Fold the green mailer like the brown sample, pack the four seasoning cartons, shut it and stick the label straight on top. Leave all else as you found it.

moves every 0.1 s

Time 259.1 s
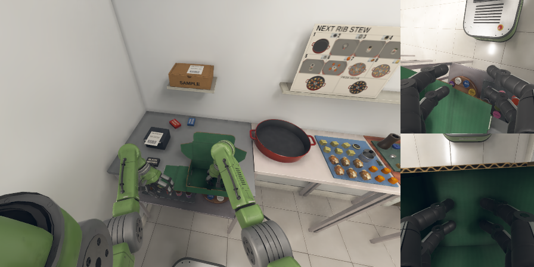C546 R524681342500600501401500515035t518474647i518526646m482526646r482474647e544619268 L459682331548584476413550502054t518535647i518465647m482465647r482535647e450621273

Ri500509503 L505494518513499498500
L505480513510499497500
L505469506504499495500
L507462503500500494500
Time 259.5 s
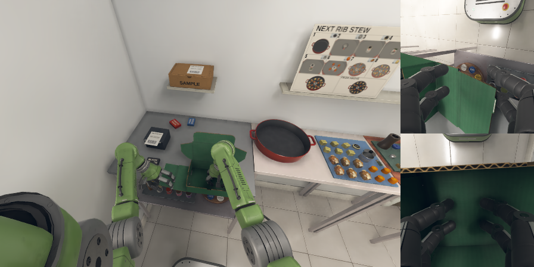C546 R524681343500600501401500515035t518474647i518526646m482526647r482474647e544620268 L461675336552585488416553508054t518535647i518465647m482465647r482536647e450621271

L510461501497500494500
L515462501495500494500r500499500
L520464500495500494500e501479505
L525469499495500494500e503487503
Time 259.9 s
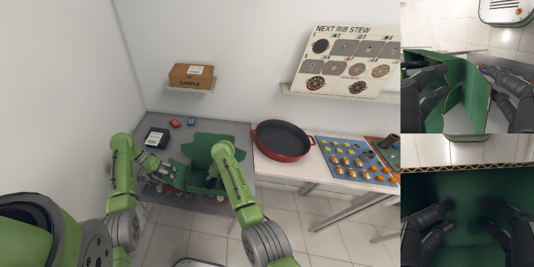C546 R524681343500600501401500515035t518474647i518526646m482526647r482474646e544620268 L466660336559579485420560505054t518535647i518465647m482465647r482536647e450612272

L530474498495499494500e504494501
L534481497495499493500r500497499e505498500
L538488497495499493500e506500498
Ri500510503 L540497497496499493500e507503496
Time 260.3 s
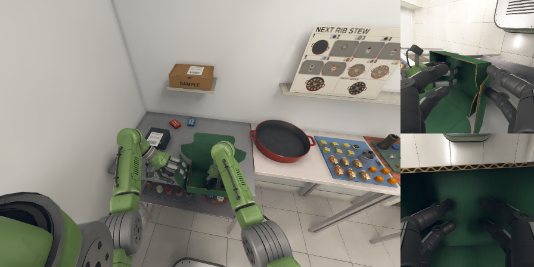C546 R524682343500600501401500515035t518474647i518526646m482526647r482474647e544620268 L480652335566573481426567500054t518535647i518465647m482465647r482534646e453611272

Re501505497 L540505496497499494500r500499500e507509494
L534510496
L524509498500500498500r500500501
L510506500501500500500r500501501
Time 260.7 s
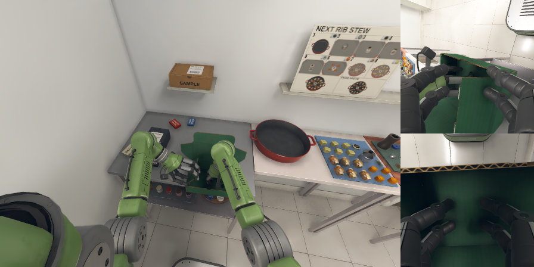C546 R524681343500600501401500515035t518474647i518526646m482526647r482474647e544619268 L493653333569569480429571498054t518535647i518465647m482465647r482535646e455614270

Rm500503501 L496503502502501502500
L482500506503501505500r500500501
L469498510503501507500
L463496513504501509500r500501501
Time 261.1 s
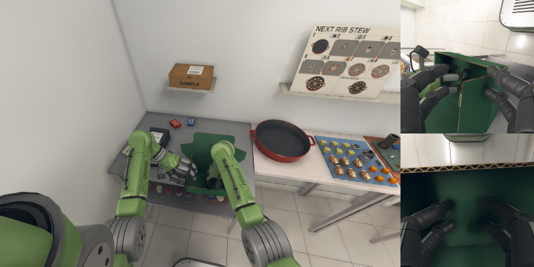C546 R524681343500600501401500515035t518474647i518526646m482526647r482474646e544619268 L487653334565574482425566501054t518535647i518465647m482465647r482535647e454613270

L461493517504502511500
L462494519505502512500
Rm500502501 L463495521506501512500
L469499518506500510500
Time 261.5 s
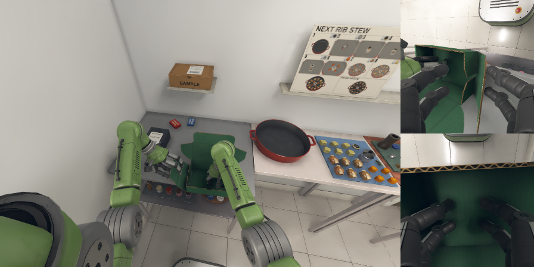C546 R524681343500600501401500515035t518474647i518526646m482526647r482474646e544619268 L471651341553584486416554507054t518535647i518465647m482465647r482535647e452609275

Ri500511503 L478499514506500507500r500500499
L488500509504500505500
hold
L500500502
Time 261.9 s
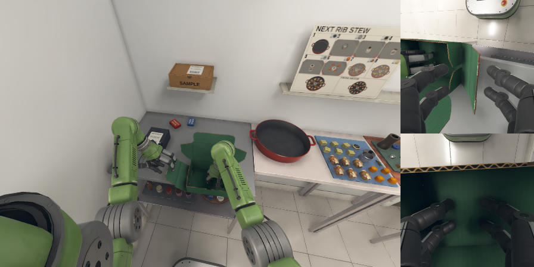C546 R524681343500600501401500515035t518474647i518526646m482526647r482474647e544619268 L464651345546588491412547510054t518535647i518465647m482465647r482535646e451609277

hold
hold
L496500503501500501500
L490499505502500504500
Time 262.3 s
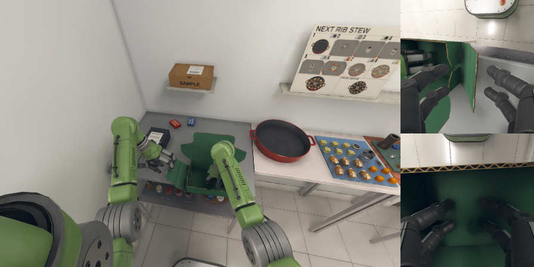C546 R524681343500600501401500515035t518474647i518526646m482526647r482474647e544619268 L462651345545589492412546511054t518535647i518465647m482465647r482535646e451609277

L481503508502500504500
L473510509502500501500
L470521508501500495500
Rr500499501 L473530506500500490500e484507509
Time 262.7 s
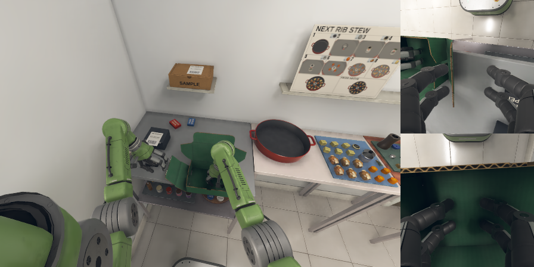C546 R524681343500600501401500515035t518474647i518526646m482526647r482474647e544619268 L452656348547588493413548512054t518535647i518465647m482465647r482535646e447611280

Rm500501500 L482534502498500487500e485508508
L494533498498500486500
Ri500512503 L506526495499499488500
L514515495499499491500
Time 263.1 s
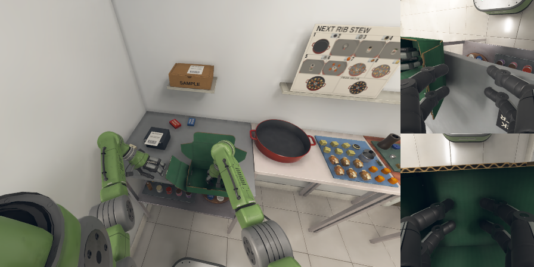C546 R524681342500600501401500515035t518474647i518526646m482526646r482474646e545619268 L451667347563577492423563510054t518535647i518465647m482465647r482535646e443615282

Rt501496501m500501501 L520502496499500494500
L524491499
L528484502500500498500
L530485502500500498500
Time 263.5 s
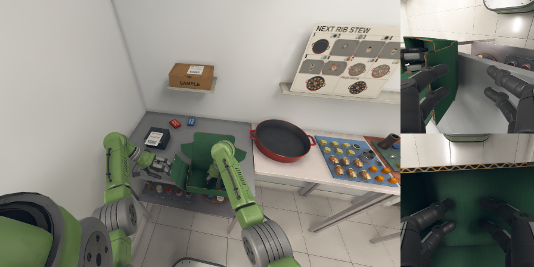C546 R524681343500600501401500515036t519474647i518526646m482526647r482474646e544619268 L461663346566574491426567510054t518535647i518465647m482465647r482535646e445615280

L531488501500500498500
L532490499499500498500
L532493498499500498500
L533497497i500499499
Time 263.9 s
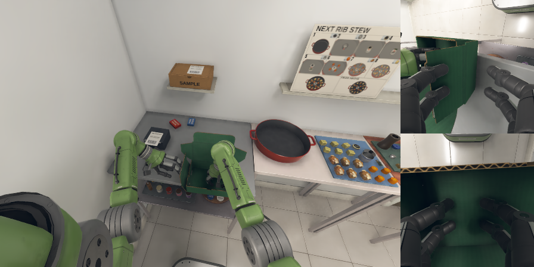C546 R524681343500600501401500515036t519474647i518526646m482526647r482474646e544619268 L473659345568573491428569510054t518535647i518465647m482465647r482535646e449614278

Rt500497500i500513503 L532501496
L531506495500500501500
L529510494500500503500m500499500
Rt499497501 L525512493501500505500i500500501
